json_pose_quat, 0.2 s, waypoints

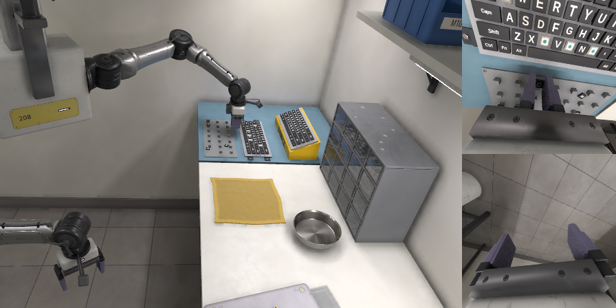R 561 -84 695, 0 0 -100, 0 -100 0, 94. L 226 724 796, 0 0 -100, 84 -54 0, 15. Camera 1301 -225 1591, -63 55 -55, 61 79 9
{"right": {"position": [0.561, -0.084, 0.695], "rotation": [0.000, 1.000, 0.000, 0.000], "gripper": 0.094}, "left": {"position": [0.226, 0.724, 0.796], "rotation": [0.001, 0.878, 0.479, -0.001], "gripper": 0.015}}

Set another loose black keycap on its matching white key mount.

{"right": {"position": [0.560, -0.083, 0.695]}, "left": {"position": [0.257, 0.776, 0.783], "rotation": [-0.002, 0.878, 0.479, 0.001], "gripper": 0.000}}
